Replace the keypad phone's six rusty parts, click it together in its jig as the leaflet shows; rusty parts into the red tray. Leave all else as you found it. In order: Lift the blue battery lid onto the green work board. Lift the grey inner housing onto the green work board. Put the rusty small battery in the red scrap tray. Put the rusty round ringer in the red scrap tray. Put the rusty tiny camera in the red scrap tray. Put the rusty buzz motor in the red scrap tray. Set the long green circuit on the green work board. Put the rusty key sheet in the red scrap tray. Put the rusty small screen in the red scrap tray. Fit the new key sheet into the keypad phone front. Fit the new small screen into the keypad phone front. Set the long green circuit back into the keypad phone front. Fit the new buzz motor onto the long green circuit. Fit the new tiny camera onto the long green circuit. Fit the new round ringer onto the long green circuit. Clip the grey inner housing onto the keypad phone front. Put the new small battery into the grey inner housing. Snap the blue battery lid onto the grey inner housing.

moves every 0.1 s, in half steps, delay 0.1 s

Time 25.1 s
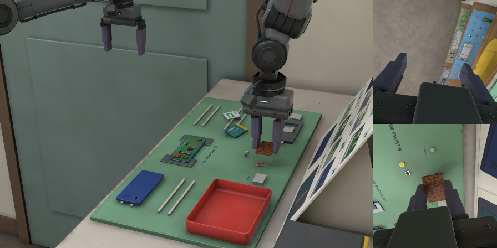C526 R539652533500600499592500461033e555516500 L454636654500600500593500463094e385591596

R451500391
R451500391
R452500394
R450500393
R452500394
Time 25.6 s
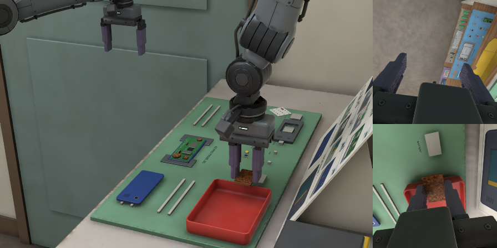C526 R525652503500600499592500461033e554511497 L454636654500600500593500463094e385591596

R458500403
R465500417
R476500447
R487500474
R495502489
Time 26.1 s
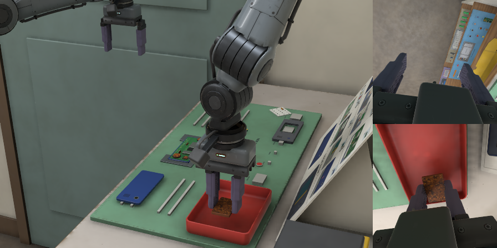C526 R514652479500600500592500461033e553519496 L454636653500600500593500463094e385591596

R499504497
hold
R501504503
hold
R500502500
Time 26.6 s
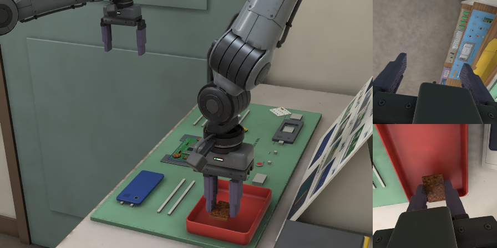C526 R514653478500600500592500461033e553520496 L454636654500600500593500463094e385591596

hold
R500500500
R500502500
R500512500
R500524500
R499530502
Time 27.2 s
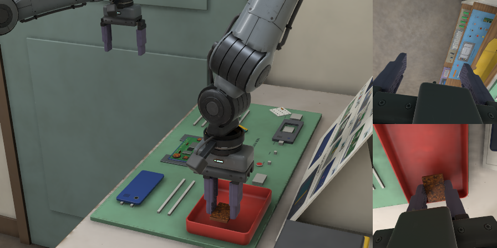C526 R514654478500600500592500461033e553522496 L454636654500600500593500463094e385591596

R499528502
R500520500
R501512498
R501506498
hold
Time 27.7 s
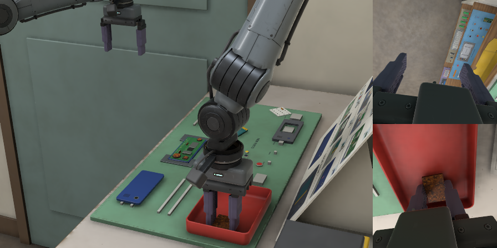C526 R514661478500600500592500461033e552528497 L454636654500600500593500463094e385591596

hold
R500500500500500500506
hold
hold
hold
R500498500
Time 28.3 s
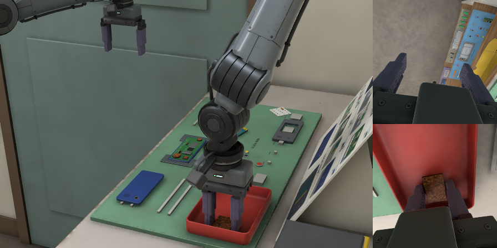C526 R514661478500600500592500461039e552528497 L454636654500600500593500463094e385591596

R500490500
R500478500
R499464504
R496458512500504500500
R487470537500514500500
